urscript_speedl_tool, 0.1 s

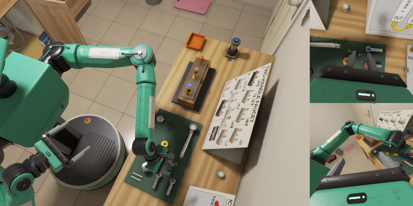R -338 757 247, 61 35 71, 68 23 -69, 110. L -15 1039 183, 44 86 -24, -47 -1 -88, 34. Base. Camera 1937, -7 90 44, 100 7 0

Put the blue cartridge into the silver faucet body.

speedl(in_tool([0.000, 0.000, 0.000, 0.00, 0.00, 0.00]), a=5) # right
rq_move(0) # right
speedl(in_tool([0.001, -0.008, 0.001, 0.00, 0.00, 0.00]), a=5) # left
rq_move(176) # left
set_base([0.000, 0.000, 0.00])
